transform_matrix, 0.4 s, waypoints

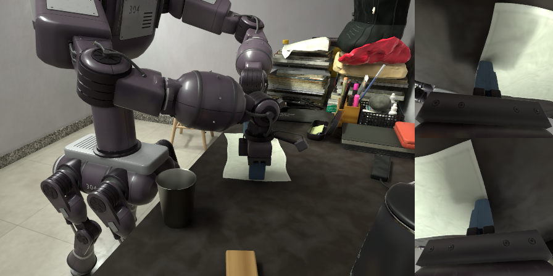R 683 -278 766, 0 1 -100, 31 -95 0, 0. L 593 -11 765, 0 0 -100, 33 -95 0, 0. Camera 823 -959 1172, -34 85 -41, 93 37 0
right matrix: 0.951 0.309 0.004 0.683 0.309 -0.951 0.005 -0.278 0.006 -0.004 -1.000 0.766; gripper: 0.000
left matrix: 0.946 0.325 0.000 0.593 0.325 -0.946 -0.001 -0.011 0.000 0.001 -1.000 0.765; gripper: 0.000

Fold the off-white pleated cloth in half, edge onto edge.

right matrix: 0.951 0.308 0.006 0.653 0.308 -0.951 0.006 -0.229 0.007 -0.004 -1.000 0.793; gripper: 0.025
left matrix: 0.946 0.325 0.002 0.625 0.325 -0.946 -0.002 -0.001 0.002 0.003 -1.000 0.794; gripper: 0.025
